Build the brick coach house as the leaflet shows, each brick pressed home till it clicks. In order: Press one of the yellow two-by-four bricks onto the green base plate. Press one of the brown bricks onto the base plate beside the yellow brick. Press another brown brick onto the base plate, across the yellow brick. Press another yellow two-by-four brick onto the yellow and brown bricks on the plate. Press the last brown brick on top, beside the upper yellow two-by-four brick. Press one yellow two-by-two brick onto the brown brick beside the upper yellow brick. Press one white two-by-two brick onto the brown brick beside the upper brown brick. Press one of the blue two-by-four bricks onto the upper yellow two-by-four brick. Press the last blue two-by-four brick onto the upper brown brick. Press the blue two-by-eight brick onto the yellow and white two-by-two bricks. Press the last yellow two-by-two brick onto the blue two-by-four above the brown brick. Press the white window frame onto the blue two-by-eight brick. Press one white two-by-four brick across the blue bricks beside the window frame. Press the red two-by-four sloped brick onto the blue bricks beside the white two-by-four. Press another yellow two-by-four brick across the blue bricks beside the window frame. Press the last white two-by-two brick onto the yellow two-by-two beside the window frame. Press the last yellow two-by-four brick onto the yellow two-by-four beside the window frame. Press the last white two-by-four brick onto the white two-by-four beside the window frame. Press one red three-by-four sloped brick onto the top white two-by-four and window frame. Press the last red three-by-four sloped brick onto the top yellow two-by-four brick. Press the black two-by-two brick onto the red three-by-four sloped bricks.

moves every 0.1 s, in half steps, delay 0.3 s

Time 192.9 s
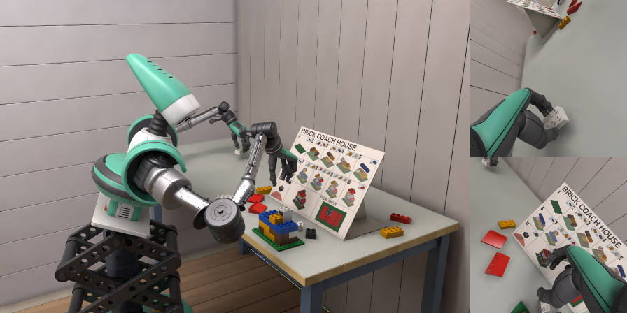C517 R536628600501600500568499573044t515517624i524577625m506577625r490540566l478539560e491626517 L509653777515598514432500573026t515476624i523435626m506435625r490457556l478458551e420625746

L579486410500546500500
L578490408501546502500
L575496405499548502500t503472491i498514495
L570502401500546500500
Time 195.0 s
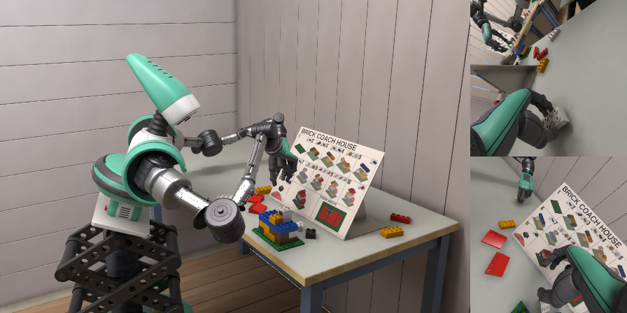C517 R536628600501600500568499573044t515517624i524577625m506577625r490540566l478539560e491626517 L550658715519598497522498598026t515476624i524435625m506435625r490457556l478458551e472629721

L500508500
L498510499
L498508499
L500510500
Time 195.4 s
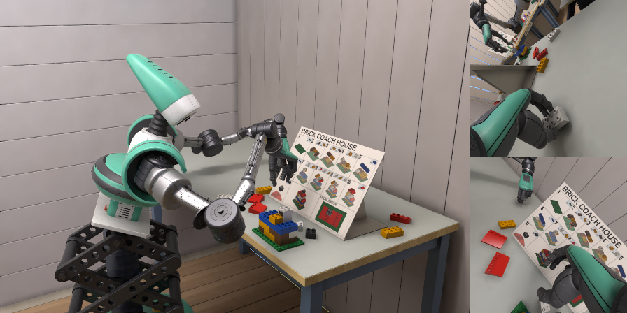C517 R536628600500600500568499573044t515517624i524577625m506577625r490540566l478539560e491626517 L550660715519598496523499597026t515476624i524435625m506435625r490457556l478458551e472629720

L500510500
L500498500t504470490i497515496
hold
hold
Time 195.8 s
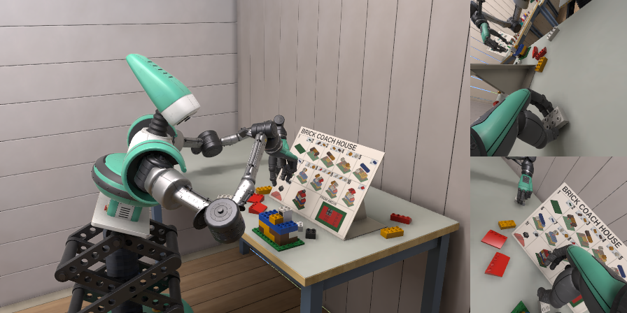C517 R536628600501600500568499573044t515517624i524577625m506577625r490540566l478539560e491626517 L550661715520598496523499597026t515476625i524436625m506436625r490457556l478458551e472630720

hold
hold
hold
Lt502479495i499510497m500509497
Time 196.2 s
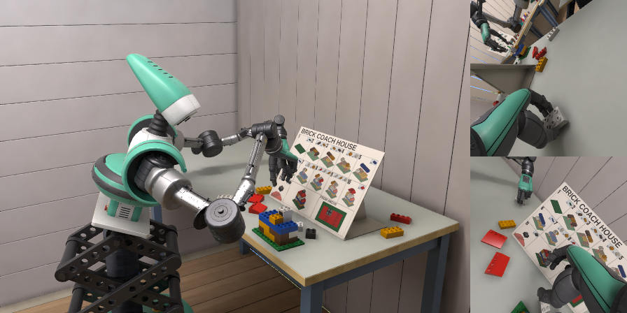C517 R537628600500600500568499573044t515517624i524577625m506577625r490540566l478539560e491626517 L550661715519598496523499597026t515476625i523435626m506436625r490457556l478458551e472629720

Lt500495499i500502499m500502499
Lt500501500i500499500m500499500
Lt500501500i500498500m500499500
Lt500501500i500498500m500498500
Lt500502500i500498500m500498500
Lt500505500i500492500m500493500r500501502l500501501
Lt500507499i500490499m500491500r500503503l500501503
Lt500503499i500493499r500502506l500501503
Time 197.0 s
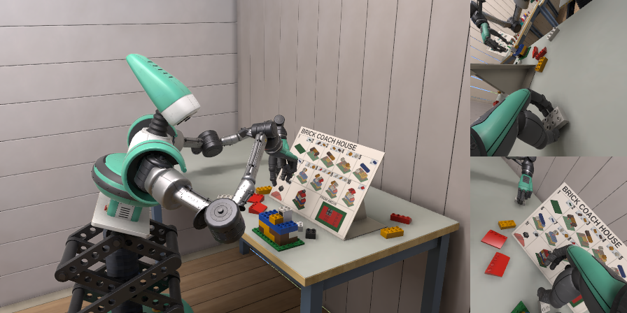C517 R536628600501600500568499573044t515517624i524577625m506577625r490540566l478539560e491626517 L550661715519598496522499597031t515479625i523433626m506433625r490457556l478458551e472629720

Lr500501504l501502506
Ll500501503
Lr500500502l500500503
Lr500500502l500500502
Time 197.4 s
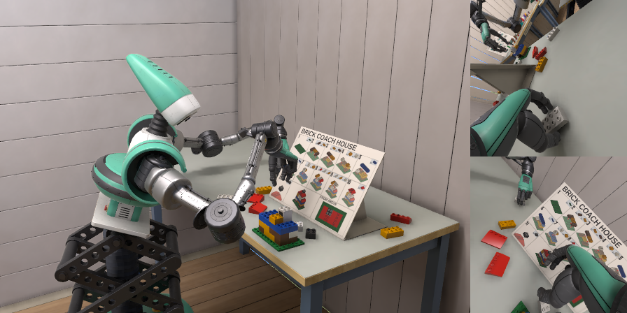C517 R536628600501600500568499573044t515517624i524577625m506577625r490540566l478539560e491626517 L550661715519598496523499597045t515484624i523424625m507424625r490460560l478459554e472629720

Ll501501503
Lr500500502l501500501
Lt500501500i500498500m500498500r500500502l501500501
R501490488 L500492500t500507500i500492500m500492500r500500502
R506476473 L500480500t500512500i500487500m500487500
R510458449 L498458499t500516500i500484500m500484500
R513444431 L498438499t500518500i500483500m500483500
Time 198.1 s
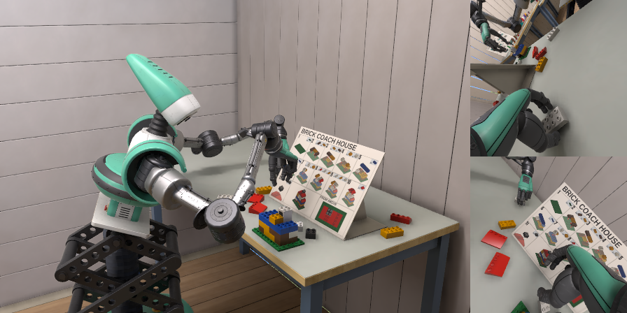C517 R536628600501600500568499573044t515517624i524577625m506577625r490540566l478539560e491626517 L550661715519598496522499597045t515484624i523423625m507424625r490459564l479461559e472629720

R518430414 L500416500500494500500t500515500i500486500m500485500e506456508
R520420402 L500402500501486502500e500444515
R520418400499500502500 L499422502500464506500e484466527
R518422405 L499464502500442508500e467506534
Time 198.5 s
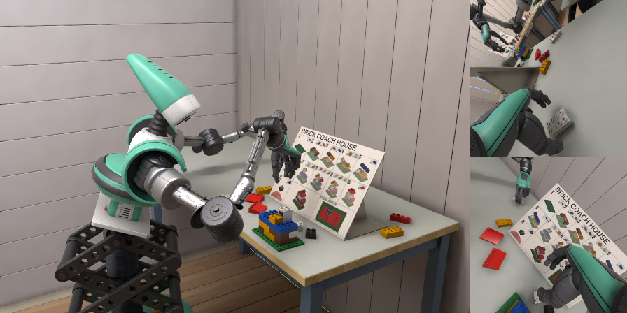C517 R538621592501600501568499573044t515517624i524577625m506577625r490540566l478539560e489623514 L550654715519598496523499597080t515500624i523405625m507406625r490459566l479461560e473627720

R517434419 L500504500499426510500
R515446433 L502516501497422510500
R510464451 L502520501495420509500
R507482469 L502520501496420507500
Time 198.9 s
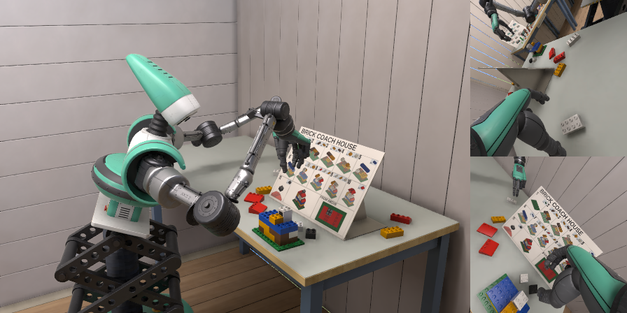C517 R542605572500600501568499573044t515517624i524577625m506577625r490540566l478539560e487617511 L550639715516599501500499600096t515509624i524397625m507397625r490459566l479461560e470621725

R502494484 L502520501496422507500
L502520501494422507500
L502520501492424506500
R500500500 L501518498493428504500
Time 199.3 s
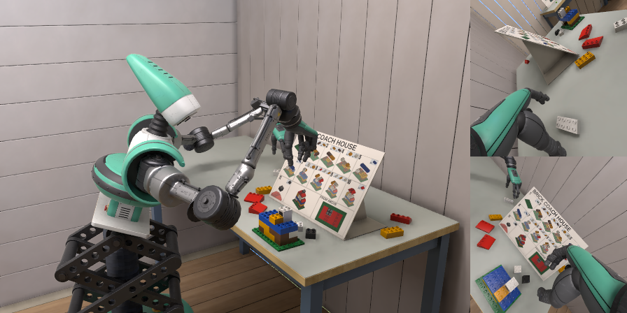C517 R544598562500600501568499574044t515517624i524577625m506577625r490540566l478539560e487614510 L550643716508599506448499586096t515509624i523397625m507397625r490459566l479461560e461628731

L501518498493438502500
L500520500493450502500
L500522500496466501500
L500518500498480499500
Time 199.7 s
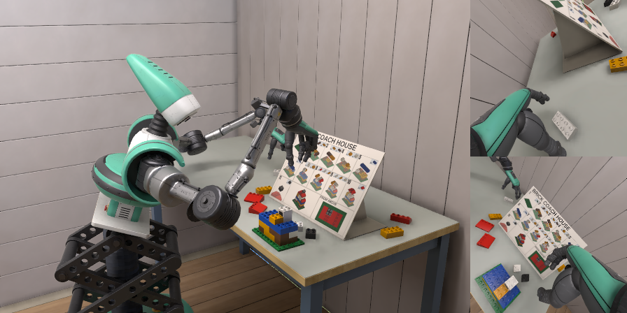C517 R544597561500600501568500573044t515517624i524577625m506577625r490540566l478539560e487613510 L550647716502600504413500549096t515509624i523397625m507397625r490459566l479461560e453632735

L500514500500490500500
hold
hold
hold
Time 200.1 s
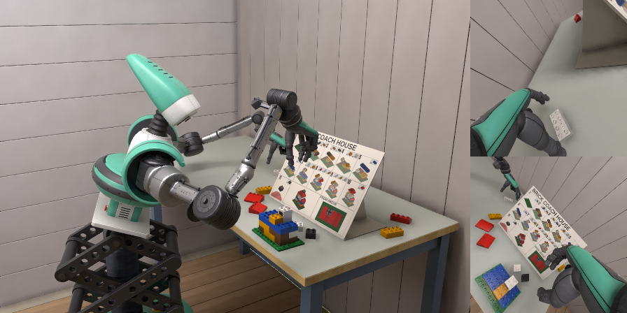C517 R544598561500600501568500573044t515517624i524577625m506577625r490540566l478539560e487613510 L550651715501600501403500524096t515509624i523397625m507397625r490459566l479461560e450634736

hold
L500516500498498499500t500495500i500503500m500504500
L500532500498496499500t500489500i500509500m500509500
L499542502t500487500i500511500m500512500
L499536502t500488500i500511500m500512500
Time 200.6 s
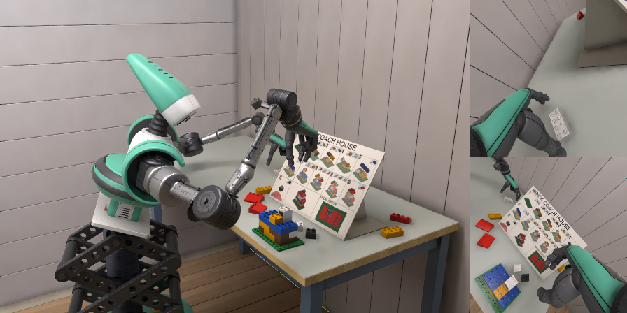C517 R544598561500600501568500573044t515517624i524577625m506577625r490540566l478539560e487613510 L551652715501600501403500523096t515509624i523397625m507397625r490459566l479461560e450634736

L500526500t500487500i500511500m500512500
L500514500t500488500i500511500m500512500
L500506500t500495500i500510500m500506500
Lt501493500i500502500m500503500
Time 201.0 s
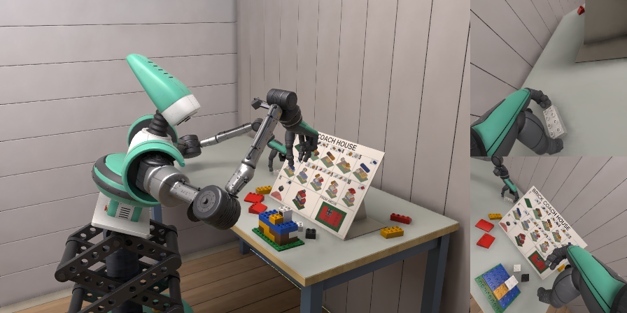C517 R544598561500600501568500573044t515517624i524577625m506577625r490540566l478539560e487613510 L551660716501600500402501521069t515495624i523411626m507410625r490459566l479461560e448637736

Lt502476497i499509499m499510498r500500498l500500498
Lt503460491i499517498m499518496r500500497
Lt503456488i499520497m499520495l500500497
Lt504456487i499522497m500522494r500500497
Li498523497r500500497l501499498
